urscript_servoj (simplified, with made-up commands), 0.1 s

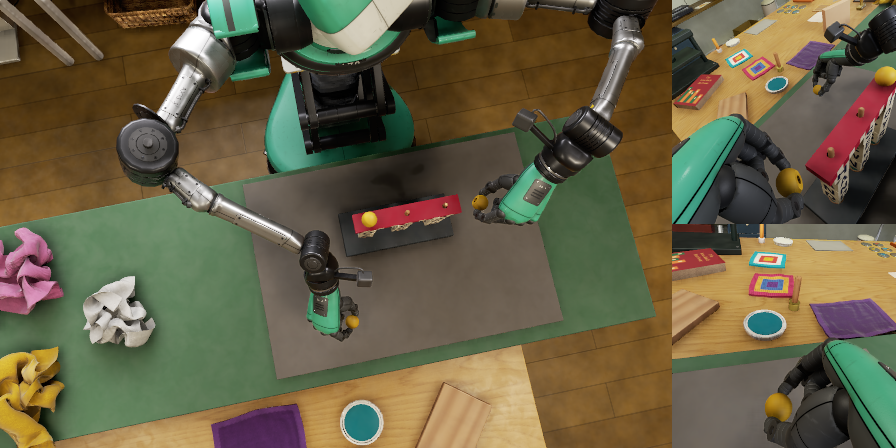R joints 123 39 -116 98 -125 51 -61, 676 -98 856, 26 44 -86, 87 -50 1, 13, tips 15 27 124, 15 66 125, 7 45 63, -10 43 56, -22 42 51. L joints 124 71 -85 111 -67 67 -160, 499 176 1019, -17 -31 -94, -87 49 -1, 13, tips 15 -28 124, 15 -66 125, 7 -44 66, -10 -42 59, -22 -41 53. Torso joints 140. Base. Camera 602 -119 1865, -13 3 -99, 19 98 0
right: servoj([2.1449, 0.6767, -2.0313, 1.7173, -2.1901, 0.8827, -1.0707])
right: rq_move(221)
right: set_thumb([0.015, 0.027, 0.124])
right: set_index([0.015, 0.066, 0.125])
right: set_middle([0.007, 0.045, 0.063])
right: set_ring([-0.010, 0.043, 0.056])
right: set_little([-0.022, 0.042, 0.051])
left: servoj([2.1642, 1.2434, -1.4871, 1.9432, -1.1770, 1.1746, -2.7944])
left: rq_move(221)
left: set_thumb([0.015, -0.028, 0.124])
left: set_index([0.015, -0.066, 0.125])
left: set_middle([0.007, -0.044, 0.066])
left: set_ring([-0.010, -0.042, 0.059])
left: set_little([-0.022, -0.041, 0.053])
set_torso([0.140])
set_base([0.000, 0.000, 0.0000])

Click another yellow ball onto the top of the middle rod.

right: servoj([2.2081, 0.6318, -1.9749, 1.7277, -2.0952, 0.9703, -1.0980])
right: rq_move(255)
right: set_thumb([0.015, 0.037, 0.122])
right: set_index([0.016, 0.057, 0.122])
right: set_little([-0.021, 0.042, 0.051])
left: servoj([2.1820, 1.2663, -1.5046, 2.0217, -1.3426, 1.1983, -2.7619])
left: rq_move(255)
left: set_thumb([0.015, -0.032, 0.123])
left: set_index([0.016, -0.062, 0.124])
left: set_middle([0.006, -0.045, 0.067])
left: set_ring([-0.010, -0.043, 0.058])
left: set_little([-0.022, -0.041, 0.054])
set_base([0.000, 0.000, 0.0002])
